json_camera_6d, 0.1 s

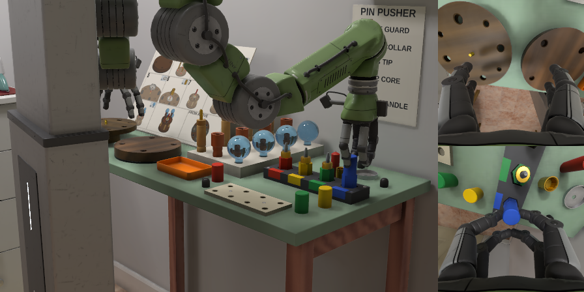R 297 33 1321, 0 97 25, 49 -22 84, 21, tips 18 -18 145, 18 19 145, -18 5 141, -18 -5 141. L -283 -103 1740, 0 97 25, 77 16 -62, 126, tips 18 74 147, 18 -74 147, -18 -74 147, -18 74 147. Base. Camera 448, 0 -97 -25
{"right": {"position": [0.297, 0.033, 1.321], "rotation": [-0.871, -0.123, 0.476, 0.491, -0.223, 0.842], "gripper": 0.021, "thumb": [0.018, -0.018, 0.145], "index": [0.018, 0.019, 0.145], "middle": [-0.018, 0.005, 0.141], "ring": [-0.018, -0.005, 0.141]}, "left": {"position": [-0.283, -0.103, 1.740], "rotation": [0.639, -0.194, 0.744, 0.769, 0.162, -0.618], "gripper": 0.126, "thumb": [0.018, 0.074, 0.147], "index": [0.018, -0.074, 0.147], "middle": [-0.018, -0.074, 0.147], "ring": [-0.018, 0.074, 0.147]}, "base": [0.000, 0.000, 0.000]}

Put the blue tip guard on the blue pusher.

{"right": {"position": [0.297, 0.035, 1.322], "rotation": [-0.875, -0.120, 0.469, 0.484, -0.223, 0.846], "gripper": 0.006, "thumb": [0.018, 0.008, 0.133], "index": [0.018, -0.020, 0.124], "middle": [-0.018, -0.019, 0.126], "ring": [-0.018, 0.019, 0.126]}, "left": {"position": [-0.283, -0.103, 1.740], "rotation": [0.639, -0.194, 0.744, 0.769, 0.163, -0.618], "gripper": 0.126, "thumb": [0.018, 0.074, 0.147], "index": [0.018, -0.074, 0.147], "middle": [-0.018, -0.074, 0.147], "ring": [-0.018, 0.074, 0.147]}, "base": [0.000, 0.000, 0.000]}
